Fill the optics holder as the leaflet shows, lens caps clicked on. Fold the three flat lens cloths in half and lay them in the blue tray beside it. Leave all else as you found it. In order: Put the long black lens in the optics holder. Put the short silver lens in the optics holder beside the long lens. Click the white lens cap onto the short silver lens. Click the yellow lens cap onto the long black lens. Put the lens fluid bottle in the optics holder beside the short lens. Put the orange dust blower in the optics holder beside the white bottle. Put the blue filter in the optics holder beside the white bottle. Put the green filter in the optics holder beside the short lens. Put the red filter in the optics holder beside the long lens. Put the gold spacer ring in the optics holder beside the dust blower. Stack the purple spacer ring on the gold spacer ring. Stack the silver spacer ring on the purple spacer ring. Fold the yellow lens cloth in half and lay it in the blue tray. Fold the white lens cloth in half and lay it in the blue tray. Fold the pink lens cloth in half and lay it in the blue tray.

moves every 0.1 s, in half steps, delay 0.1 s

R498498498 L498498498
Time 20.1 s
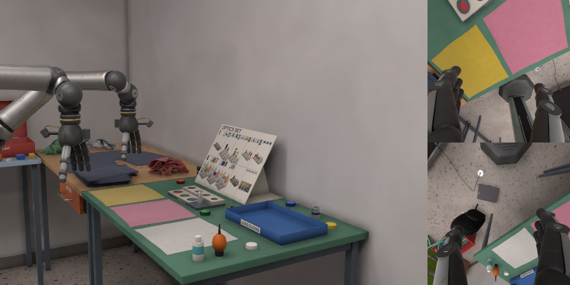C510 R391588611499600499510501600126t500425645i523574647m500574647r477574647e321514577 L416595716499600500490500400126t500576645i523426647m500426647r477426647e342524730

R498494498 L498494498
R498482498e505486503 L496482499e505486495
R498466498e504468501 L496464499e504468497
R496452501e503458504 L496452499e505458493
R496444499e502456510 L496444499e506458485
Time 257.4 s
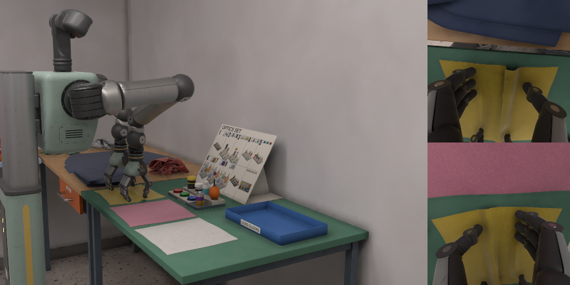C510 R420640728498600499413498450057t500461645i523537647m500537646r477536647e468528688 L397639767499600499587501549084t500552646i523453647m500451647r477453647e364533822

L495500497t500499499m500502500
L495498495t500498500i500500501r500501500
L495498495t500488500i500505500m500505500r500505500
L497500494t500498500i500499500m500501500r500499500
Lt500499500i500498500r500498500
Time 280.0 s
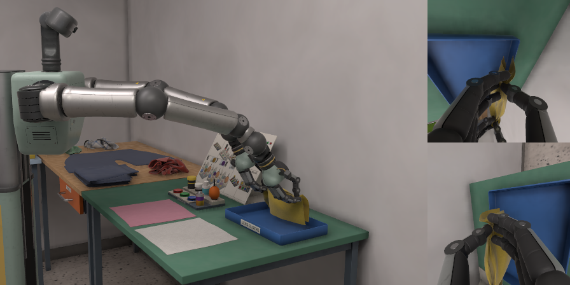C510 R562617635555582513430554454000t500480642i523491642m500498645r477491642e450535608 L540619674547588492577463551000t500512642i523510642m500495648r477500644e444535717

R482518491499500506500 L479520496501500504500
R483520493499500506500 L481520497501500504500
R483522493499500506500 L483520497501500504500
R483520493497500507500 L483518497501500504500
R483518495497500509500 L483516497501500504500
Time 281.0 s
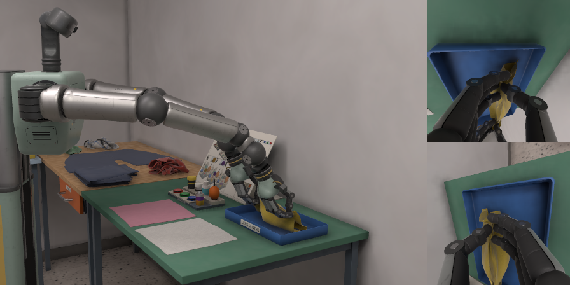C510 R555629630544589511424544453000t500480642i523491642m500498645r477491642e450540610 L533630669540592494580468550000t500512642i523510642m500495648r477500644e441542710

R485516496499500506500 L484512499501498504500e490516477
R485516494499500506500 L484514499501500504500
R483518493499500506500 L484512499499500504500
R483516495499500506500 L483514497499500504500
R485516494499500506500 L484512499501500504500
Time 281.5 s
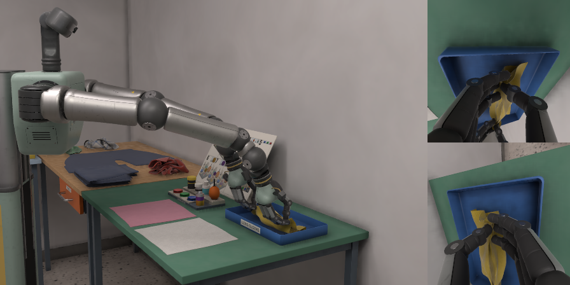C510 R552634629539592511421539452000t500480642i523491642m500498645r477492642e450544613 L531635668536593495582472550000t500512642i523510642m500495648r477500644e440545706

R485516494497500507500 L484512499501500504500
R485514494497502507500 L486510498
R485508496499502504500 L486508500500500502500e492514487
R486506498 L488504502e495508493
R487502498500500502500 L488502502500500502500e497504496
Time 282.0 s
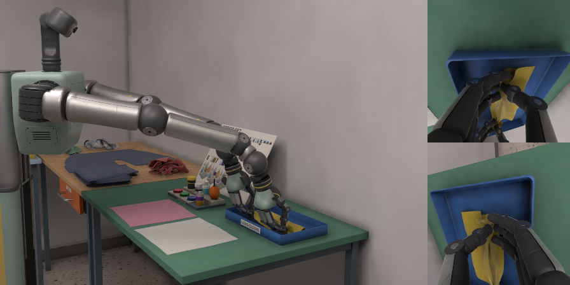C510 R550638627534593509419534452000t500480642i523491642m500498645r477491642e450548617 L529638666533594495582473550000t500512642i523510642m500495648r477500644e438548702

Le496506499
R492498501
hold
hold
R496494503497500496500 L495496505t500486494r500504498
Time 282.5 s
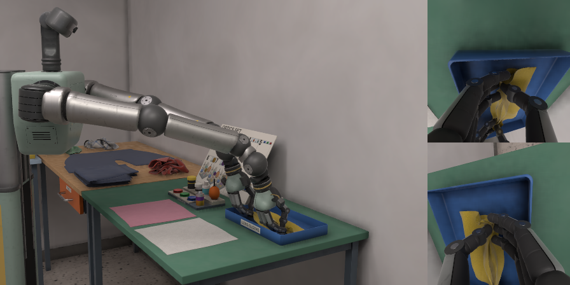C510 R550639627533594510419534452000t500480642i523491642m500498645r477491642e450549618 L528638666532595495583474550000t500512642i523510642m500495648r477500644e438548702

R499492504t500507498i500507502m500500499r500506502 L497494507498500498500t500492497i500492502m500508495r500498500
R499492504497502496500t500500501i500517503m500515501r500521504 L497494507t500504501i500482504m500493498r500486502
R497494507495502495500t500494503i500530504m500518501r500527504 L497494509500498498500t500513502i500470504m500486498r500480502
R497492505t500492503i500523502m500523501r500523502 L497494505500500498500t500515503i500475503m500482499r500480502
R499492504497500496500t500494502i500518501r500517501 L497494505499500496500i500481501m500486500
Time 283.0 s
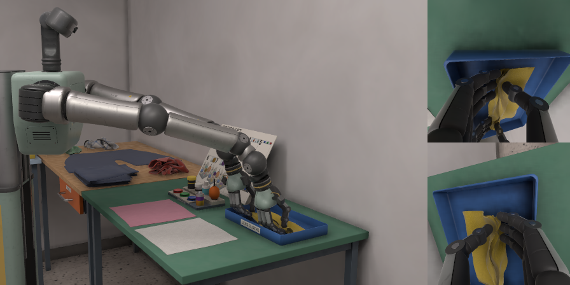C510 R552637628537593507420535452020t500477644i523515646m500515646r477514646e450548618 L529638667533594495582474550020t500520644i523485646m500483646r477482646e438548703

R499494506495500495500i500509501r500511501 L497494507t500506501i500491501m500493500r500494501
R497494507r500509501 L497496509t500502500
L495494507
R494496501500500498500r500505501
R492494501 L494494503
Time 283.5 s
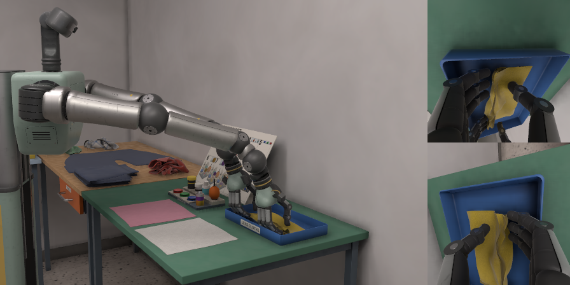C510 R553637629539592505421536451032t500475645i523523647m500524646r477525646e450547619 L530637667535594495582473551032t500526645i523476647m500476646r477476647e439546704

R492492501 L494494503
R494490499r500502500 L492490503
R494486501r500499500 L493486505
R492480501r500497500 L493482505
R490478500 L490478504
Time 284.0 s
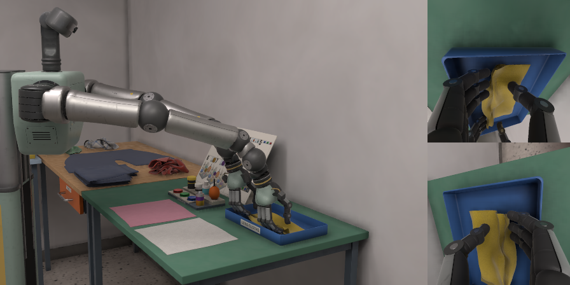C510 R553634629539592504421536451032t500475645i523523647m500524646r477526647e450544617 L530635667535594495582473551032t500525645i523476647m500476646r477476647e440544705

R489476498r500498500 L490476502
R489474498e499496496 L488476502
R490472500 L488474502
R487474498 L488472502
R486470498 L488470500
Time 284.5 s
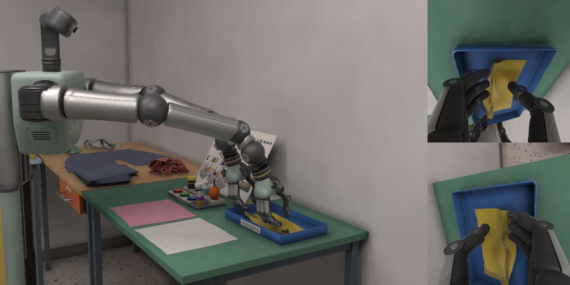C510 R552628628540592505421537451032t500475645i523523647m500524646r477525647e450539611 L528628667535594495582472551032t500525645i523476647m500476646r477476647e441538709

R485468496 L488470500
R487472498 L487474498
R489478498 L488480500
R492488499
hold
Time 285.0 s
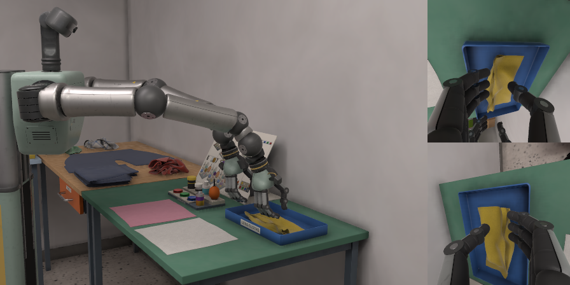C510 R550622627540592504421537451032t500475645i523523647m500524646r477525647e450533606 L527622666535594495582472551032t500525645i523476647m500476646r477476647e442533712

hold
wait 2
L494496503
R494498503
R492496503
hold
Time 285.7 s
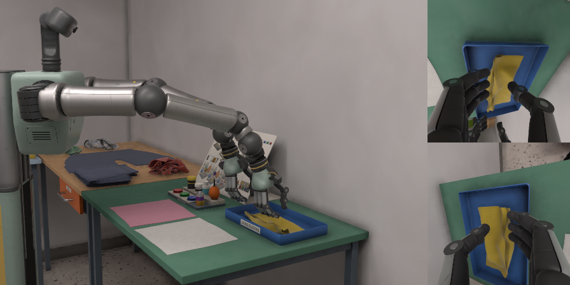C510 R549622627539592504421536451032t500475645i523523647m500524646r477525647e450533606 L527622666535594495582472551032t500525645i523476647m500476646r477476647e442532712

hold
hold
R504510501504500499500t500502500i500498500m500499500r500498500
R513520502510498500500t500505500i500495500m500496500r500494500 L496498503
R516524501512498500500t500505500i500495500
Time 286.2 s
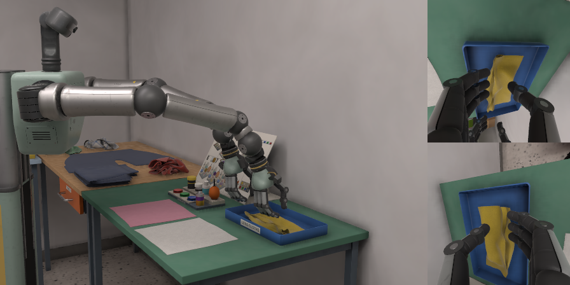C510 R550624627539592507421537452031t500475645i523523647m500524646r477524647e450536608 L527622666535594495582472551032t500525645i523476647m500476646r477476647e442533712

R514520502510498498500t500504500m500496500
R508518501508498499500t500502499m500499500r500498499
R504514501506498499500t500508497i500495498m500496499r500495498
R502512502506500499500t500501500i500499500m500498500r500499500
R500512502t500503500i500498500r500498500
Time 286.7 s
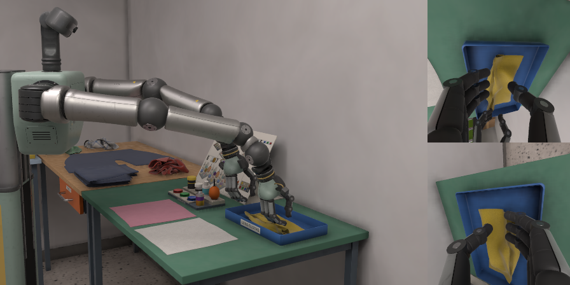C510 R555629628539591515422541453019t500482644i523516646m500519646r477517646e450546616 L527622666535594495582472551032t500525645i523476647m500476646r477476647e442533712

R498510500502500498500t500497502i500502501r500502501
R496506501t500498501
R494502499
hold
R490496502500500500500
